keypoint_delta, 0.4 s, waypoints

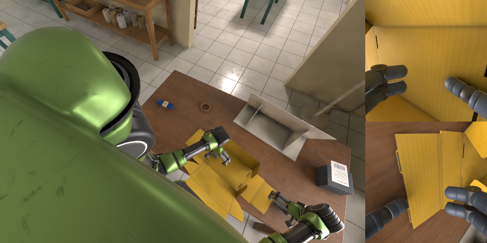R 453 874 31, -48 74 47, -53 -67 51, 47, tips 0 -33 130, 12 31 131, -12 31 131. L 220 878 230, 38 81 -44, -54 58 61, 47, tips 0 32 129, 12 -31 131, -12 -32 130. Base. Camera 1680, 0 87 48, 100 0 0

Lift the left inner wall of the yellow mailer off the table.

R495508506497498502502504497t500500499i500500500m500500500 L499513501494506504507489490t500515503i500500500m500500500 B500500500
